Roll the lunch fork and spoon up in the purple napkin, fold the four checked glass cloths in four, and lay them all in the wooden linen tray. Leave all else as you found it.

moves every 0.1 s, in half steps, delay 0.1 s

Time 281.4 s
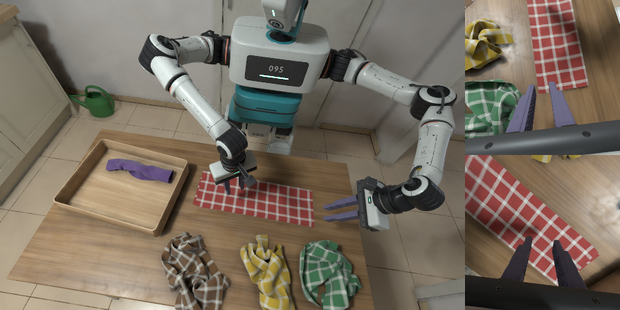C554 R517675345509599506406510468041e461584392 L586667322456588517517490598026e649600377

R541500508498530507500 L510484502495500510500
R541500508500530506500 L510482502495498510500
R539500509498530504505 L508482501497498508503
R538500507497530505500 L508482501497500508500
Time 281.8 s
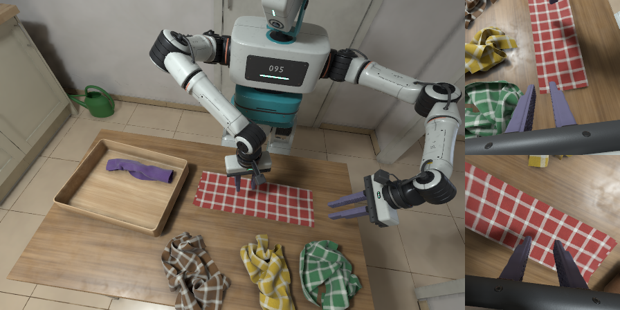C554 R526676347505600503401505491046e469580391 L588663322450585513516495599029e655600381

R539500506498532507500 L507484502495500510500
R541500508498532507500 L508484501495498510500
R538498507497528505500 L508482501495500507500
R522498505497516503500 L504488502497500505500
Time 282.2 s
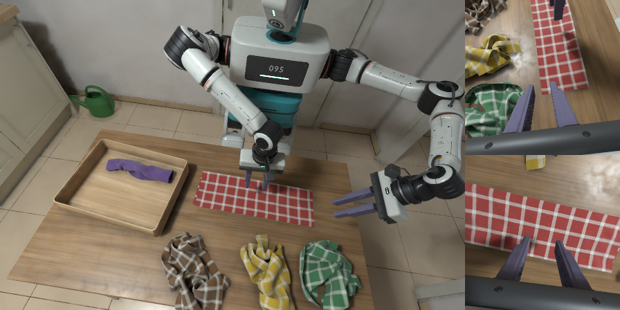C554 R534675349500600500401500514046e479577390 L590659322444583509516500599029e659601384

R507500502500506500503
hold
hold
hold
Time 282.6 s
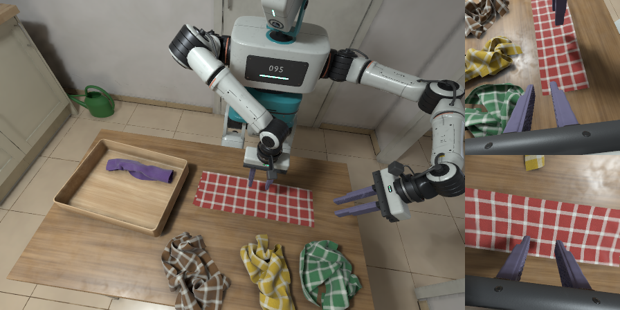C554 R535675349500600500401500517046e480577390 L590659323443582509516500599029e660601385

R500500500500500500503
hold
hold
R500518500
R500538500
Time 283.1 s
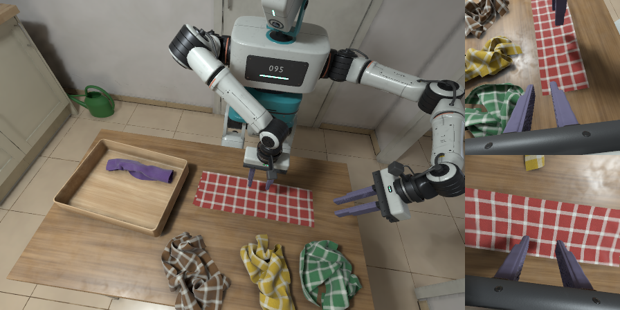C554 R535677349500600500401500517049e480578390 L590659323443582509516500599029e659601385

R500546500
R502542499
R502542499
R500542497
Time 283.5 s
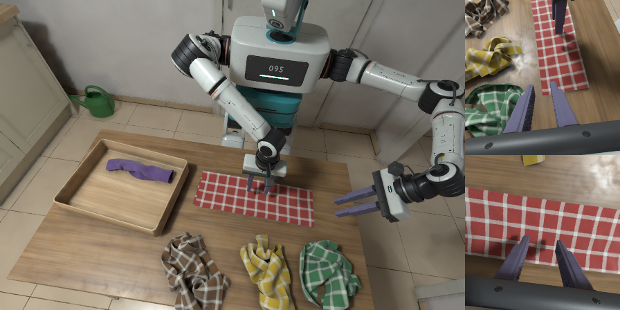C554 R535687349500600500401500517049e482583387 L590659323443582509516500599029e659601385

R500544500
R500540500
R500524500
hold
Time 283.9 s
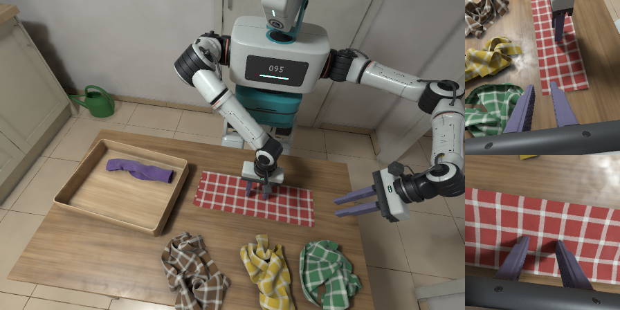C554 R535694349500600500401500517049e483587385 L590659323443582509516500599029e659601385

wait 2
R500502500
hold
R500504500
hold
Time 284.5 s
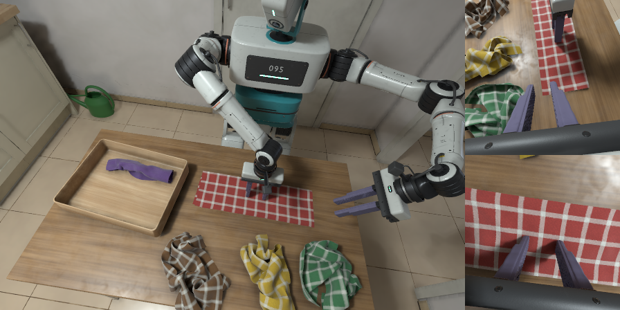C554 R535695349500600500401500517049e483587385 L590659323443582509516500599029e659601385

R500502500
R500502500
R500504500500498500494
R500504500
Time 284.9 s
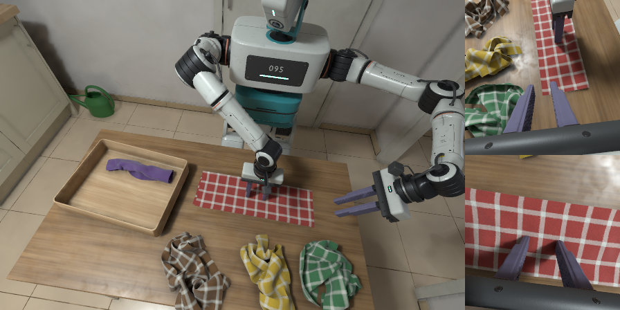C554 R535696349500600500401500517049e483587385 L590659323443582509516500599029e659601385

R500502500500500500500
R500502500
R500504500
R500506500
R500508500500500500495
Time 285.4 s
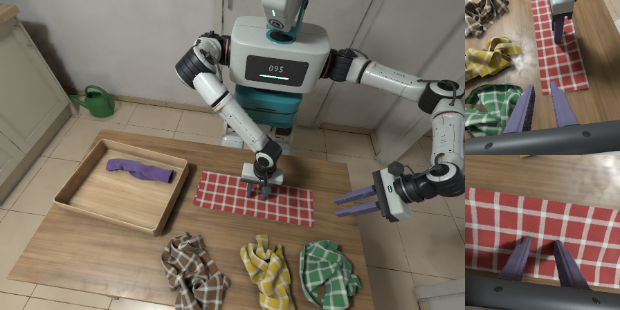C554 R535696349500600500401500516043e484588385 L590659323443582509516500599029e659601385

hold
hold
hold
R498506501500500500495
hold
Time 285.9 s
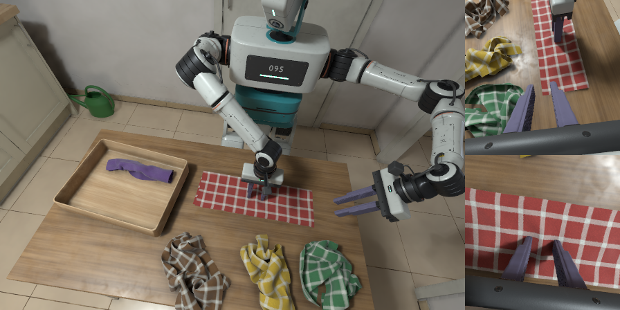C554 R536696349500600500401500516034e484588385 L590659323443582509516500599029e659601385

hold
hold
R498506501500500500495
hold
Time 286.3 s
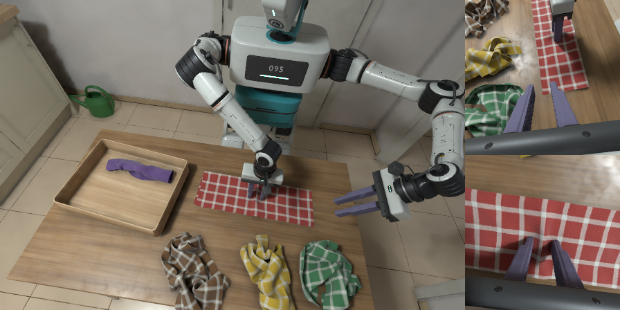C554 R535696349500600500401500517029e484588385 L590659323443582509516500599029e659601385

hold
hold
R500506500503500500495
hold
R500506500500500500500
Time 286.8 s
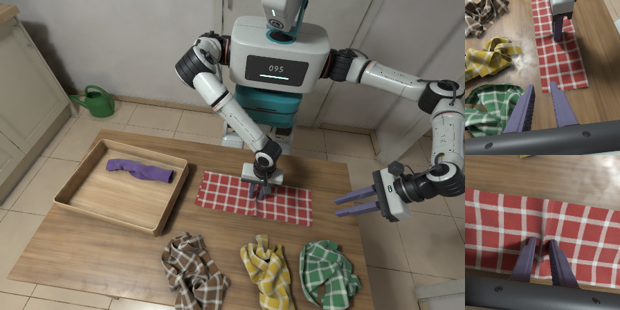C554 R535696349500600501401500517025e484588385 L590659323443582509516500599029e659601385

hold
R498506501500500500496
hold
hold
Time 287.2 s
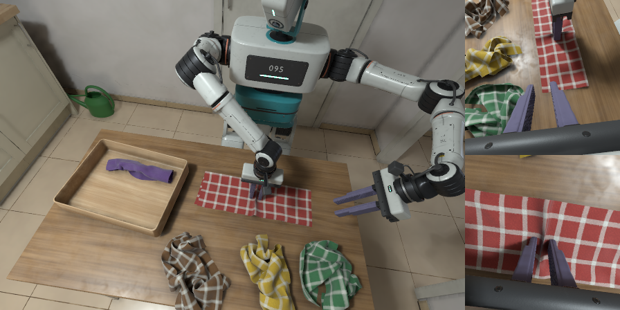C554 R535696349500600500401500517021e484588385 L590659323443582509516500599029e660601385

hold
R498506501500500500494
hold
hold
hold
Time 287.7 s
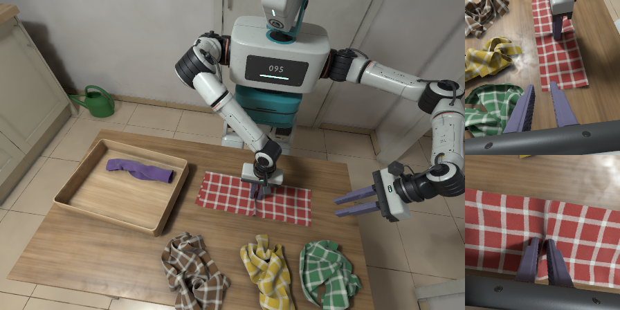C554 R535696349500600500401500517016e483588385 L590659323443582509516500599029e659601385

R500508500501500502493
hold
hold
R498506501
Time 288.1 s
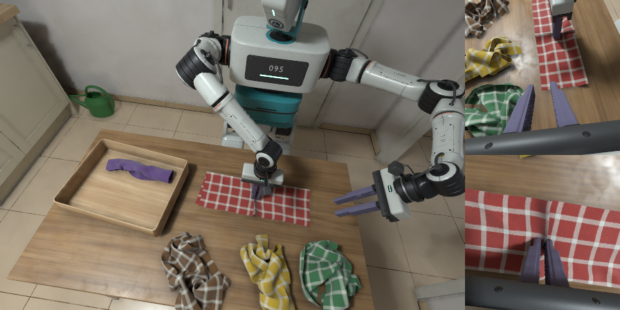C554 R535696349500600500401500517008e484588385 L590659323443582509516500599029e659601385

hold
hold
R501506502500500500497
R501504502e493508498
R498504501500500500497
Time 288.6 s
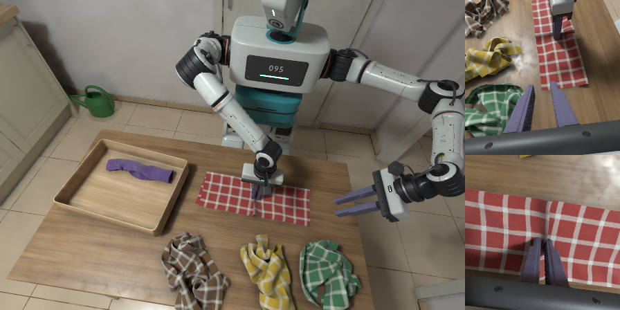C554 R536696349500600500401500517007e483589385 L590659323443582509516500599029e659601385

R498504501502500499497
hold
hold
hold
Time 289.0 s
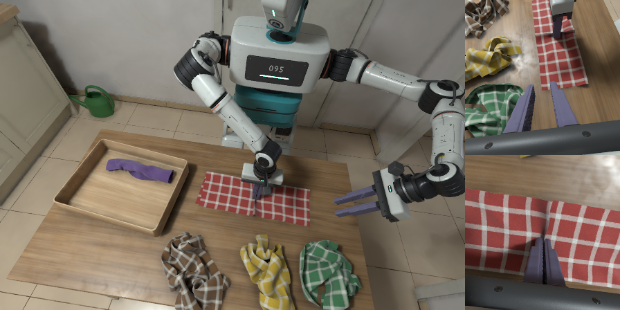C554 R536696349501600500401500517002e483589384 L590659323443582509516500599029e659601385

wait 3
R498492501
R498480501
R500472500
R500472500
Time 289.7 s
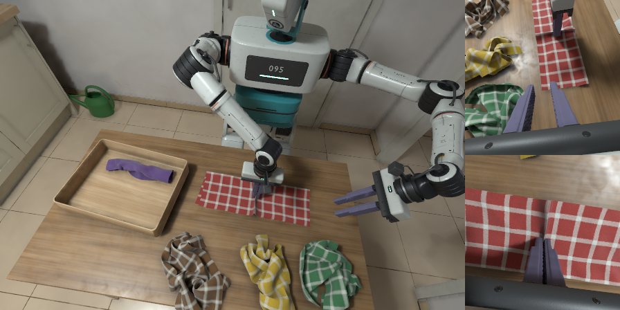C554 R535693349500600500401500517002e482587385 L590659323443582509516500599029e659601385

R499472498
R499472498
R500472500
R500474500
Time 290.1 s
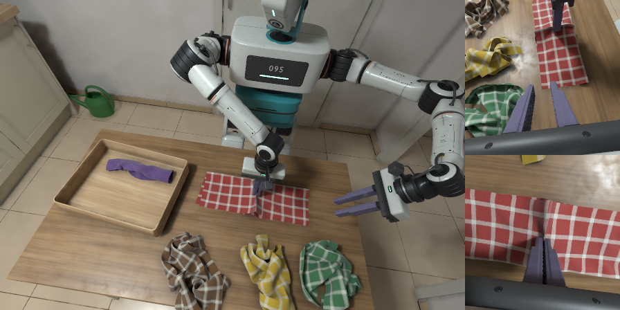C554 R535686349500600501401500517002e480584387 L590659323443582509516500599029e659601385

R500474500
R499474498
R500484500
hold
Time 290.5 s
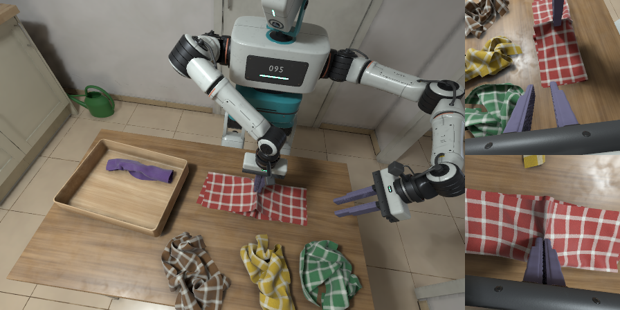C554 R535681349500600501401500517002e480582388 L590659323443582509516500599029e659601385

R500500500
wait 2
R500512500
R500526500
R500530500
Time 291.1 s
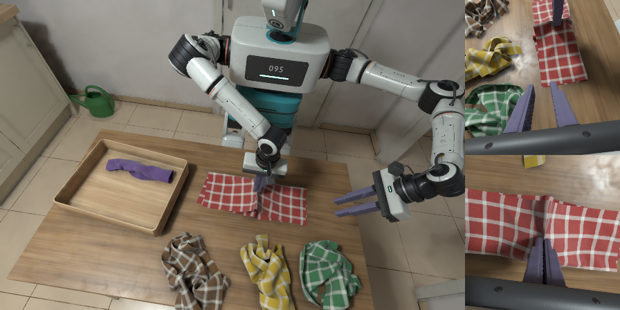C554 R535683349500600501401500517002e480583387 L590659323443582509516500599029e659601385

R500530500
R500530500
R502528499498500501538
R500516500
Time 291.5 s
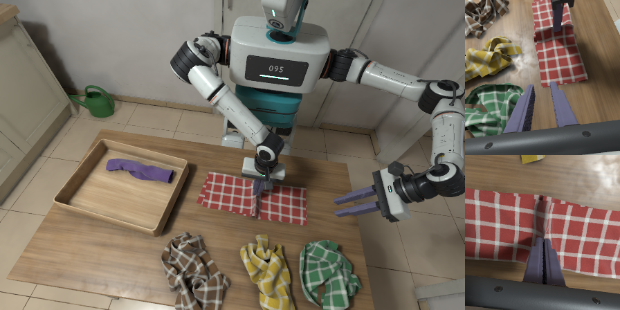C554 R535690349500600501401500517002e481586386 L590659323443582509516500599029e659601385

hold
hold
hold
hold
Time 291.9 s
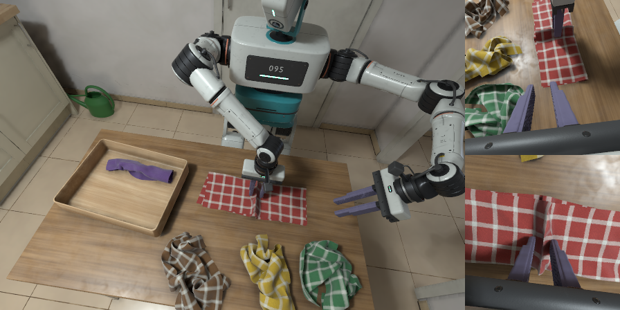C554 R535691349500600500401500517040e481586386 L590659323443582509516500599029e659601385

R499500498499500498536
hold
R500500500
hold
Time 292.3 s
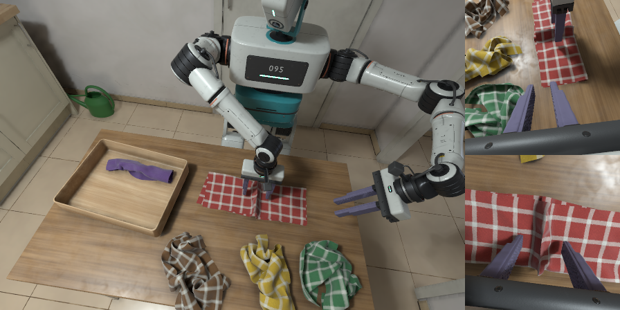C554 R535691349500600499401501517076e481586386 L590659323443582509516500599029e659601385

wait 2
R500502500
R500508500
R500516500
R500520500
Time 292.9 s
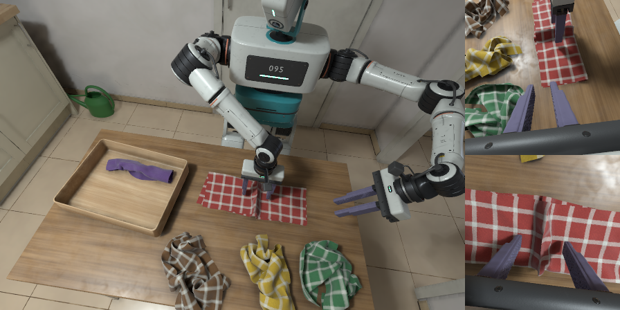C554 R535692349500600500401500517076e481587385 L590659323443582509516500599029e659601385

R500520500
R500512500
hold
hold
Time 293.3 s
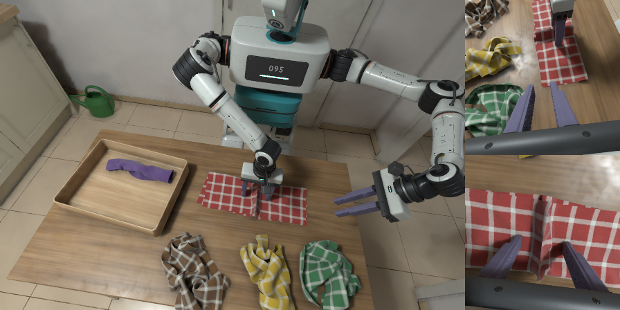C554 R535696349500600500401500517076e482589385 L590659323443582509516500599029e659601385

hold
R500502500
hold
R500504500
hold
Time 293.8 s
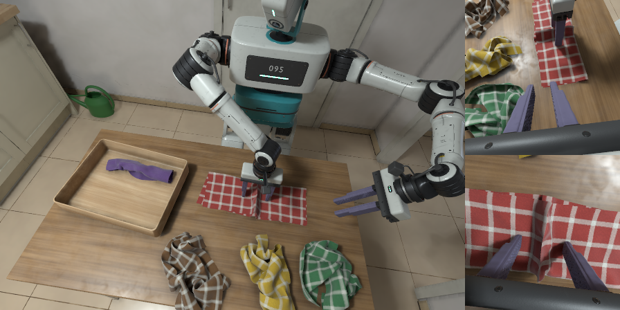C554 R535696349500600500401501517076e482589385 L590659323443582509516500599029e659601385

R500502500
R500504500500500500495
hold
hold
R500506500
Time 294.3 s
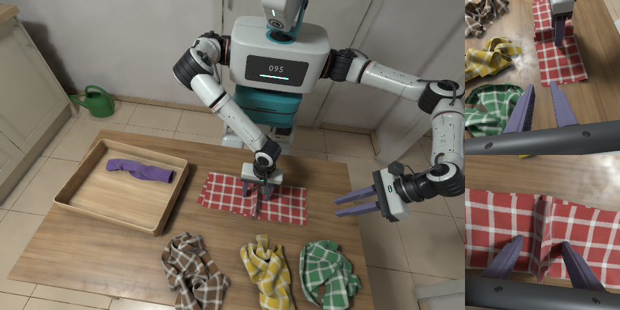C554 R535696349500600500401500517071e482589384 L590659323443582509516500599029e659601385

R500506500500500500495
hold
R498506501502500499495
hold
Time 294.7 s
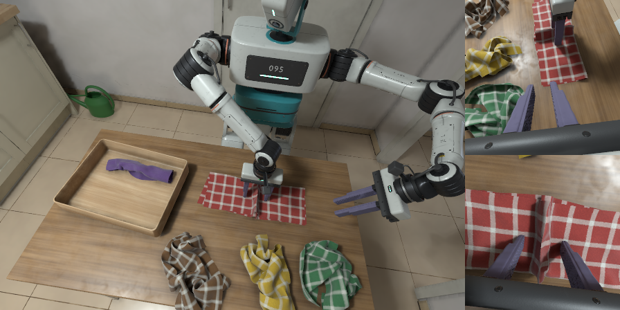C554 R535696349500600500401501517062e482589384 L590659323443582509516500599029e659601385

R500506500500500500496
hold
R500504500500498500495
hold
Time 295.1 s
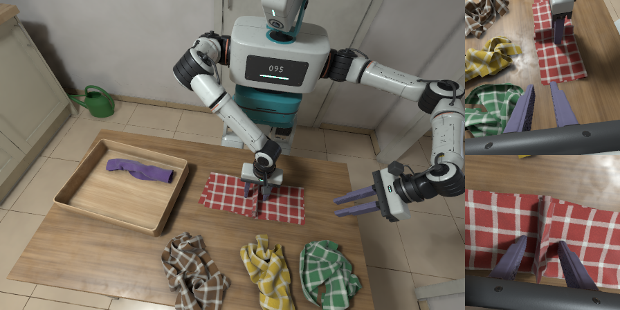C554 R535696349500600500401500517053e482589384 L590659323443582509516500599029e659601385

R498506501500500500495
hold
R498506501502500499495
hold
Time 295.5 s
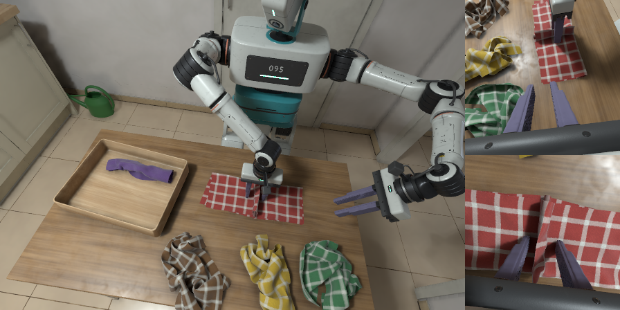C554 R535696349500600499401500516044e482589384 L590659323443582509516500599029e659601385

R500506500500500500496
hold
R501506502500500500495
hold
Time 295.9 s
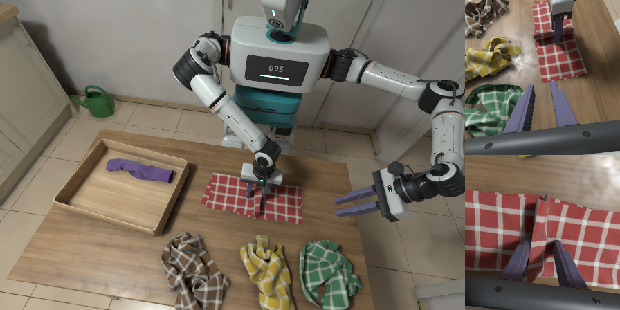C554 R535696349500600500401500516036e482589384 L590659323443582509516500599029e659601385

R498508501500500500495
hold
R498506501503500500495
hold
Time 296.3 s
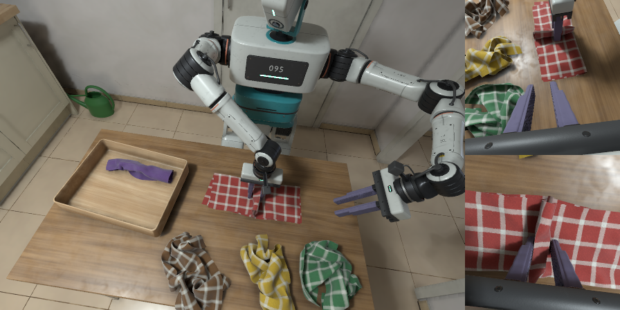C554 R535696349500600500401500516026e482589384 L590659323443582509516500599029e659601385

R501508502500500500495
hold
R500506503500500500495
hold
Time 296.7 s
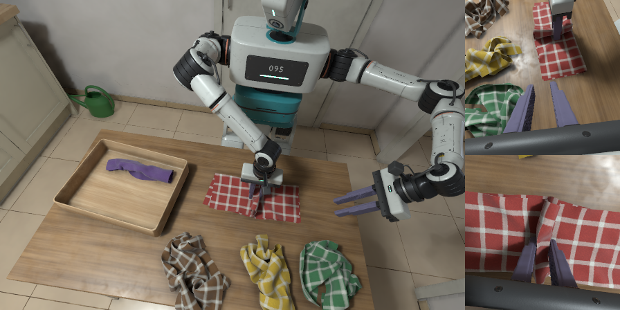C554 R535696349500600500401500517018e482589384 L590659323443582509516500599029e659601385

R498508501502500499492
hold
R500508500500500500497
hold
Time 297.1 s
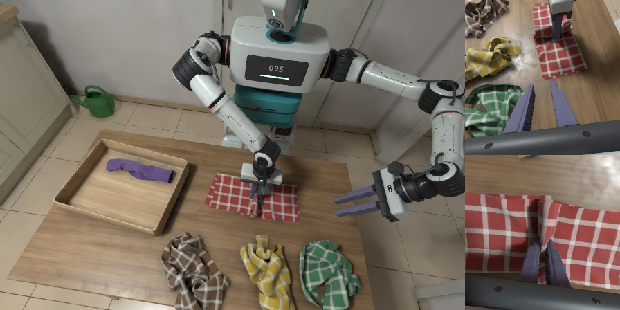C554 R535696349500600500401501517006e482589384 L590659323443582509516500599029e659601385

R501508502500500500503
hold
hold
hold
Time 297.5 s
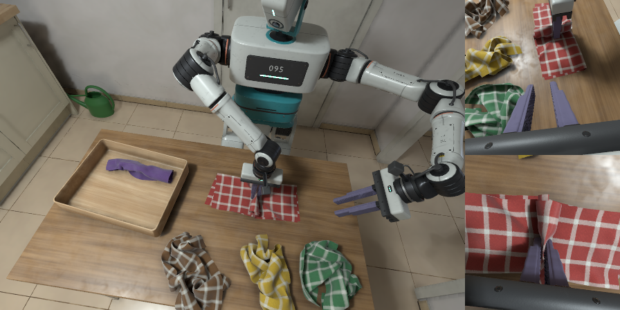C554 R535696349500600499401500517007e482589384 L590659323443582509516500599029e659601385

hold
hold
R500506503500500500497
hold
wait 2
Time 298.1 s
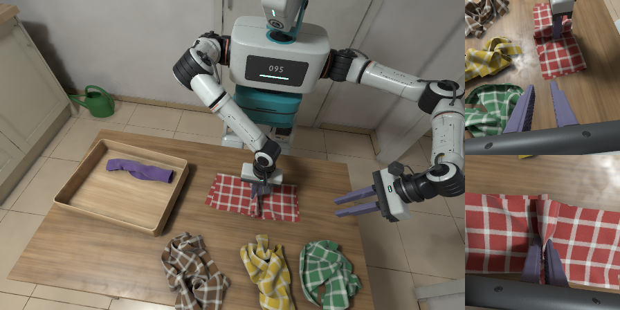C554 R535696349500600499401500517004e482589384 L590659323443582509516500599029e659601385

R500506500503498500497
hold
R501506502500500500500
hold
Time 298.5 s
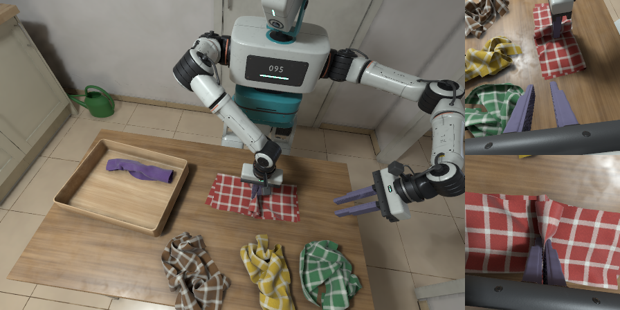C554 R535696349500600500401500516004e482589384 L590659323443582509516500599029e659601385

hold
hold
R501492502
R501478502
R500468500
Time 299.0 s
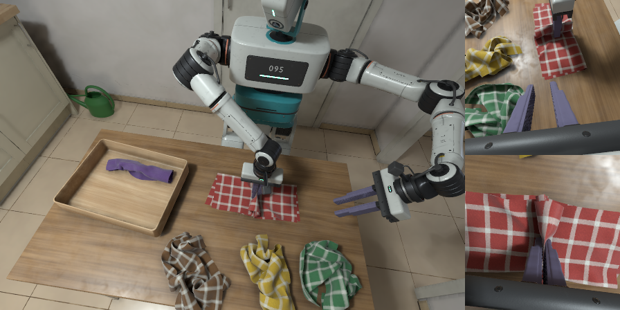C554 R535695349500600500401500516004e482589385 L590659323443582509516500599029e659601385

R500466500
R500468500
R500468500503500500500
R500468500
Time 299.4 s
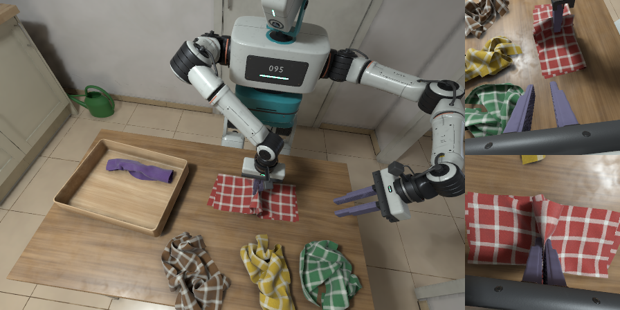C554 R535687349500600500401500516004e480585386 L590659323443582509516500599029e659601385

R500468500
R499468498
R499470498
R500482500
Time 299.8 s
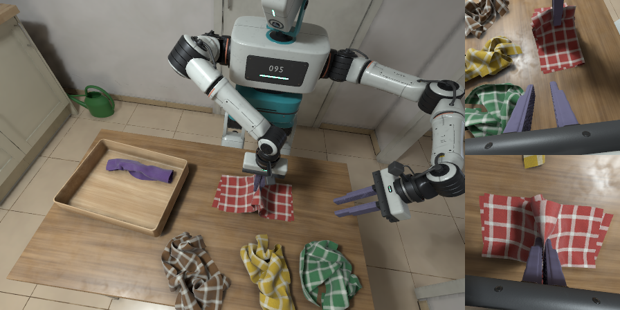C554 R535680349500600501401500516004e479581388 L590659323443582509516500599029e659601385

hold
hold
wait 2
R500474500
R500448500
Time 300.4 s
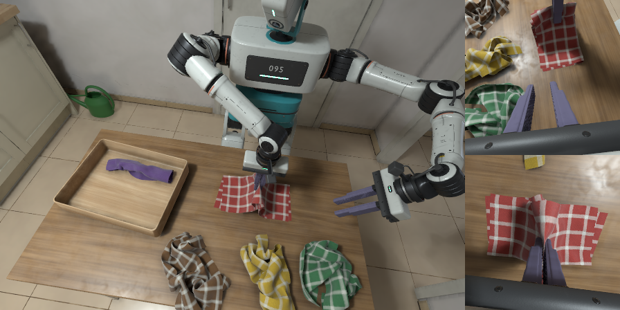C554 R535679349500600501401500516004e479580389 L590659323443582509516500599029e659601385

R500436500
R500440500
R499440498
R497440500
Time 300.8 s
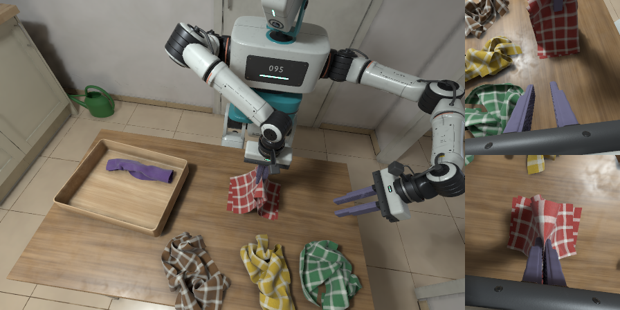C554 R535665349500600501401500516004e477575392 L590659323443582509516500599029e659601385

R496440501
R492442499
R489444499e496476517
R485446497
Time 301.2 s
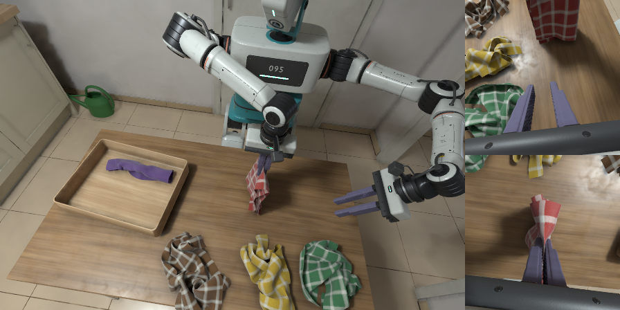C554 R534652349500600501401500516004e476570395 L590659323443582509516500599029e659601385

R479448500
R473450499
R467452499
R465456499500502500500
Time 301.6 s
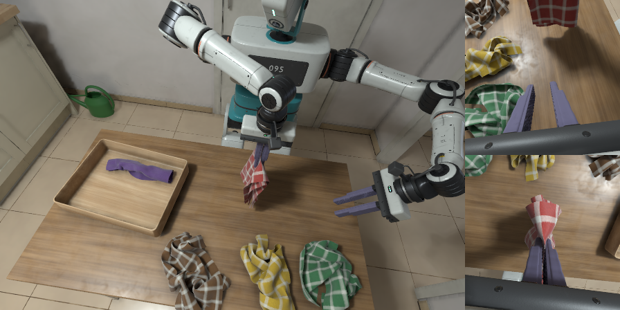C554 R528640348500600501401500516004e472566399 L590659323443582509516500599029e659601385

R462460498
R456466498501502502500
R452474496
R449478496
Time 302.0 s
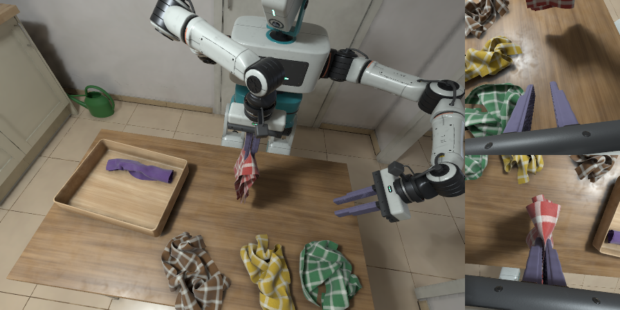C554 R521632348500600501402500518004e468565401 L590659323443582509516500599029e660601385

R445484497500502500500
R444490495
R442494494e472500516
R441496495500502503500
